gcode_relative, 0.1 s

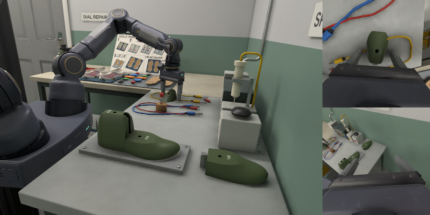R 341 -487 326, 77 35 -54, 40 -92 -3, 110. L 487 300 18, 0 -1 -100, -79 61 0, 85. Camera 498 -640 301, -5 94 -34, 100 7 3

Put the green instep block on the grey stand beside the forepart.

T2 G91 G1 X0.0 Y0.0 Z0.0 A0.0 B0.0 C0.0 S44.8
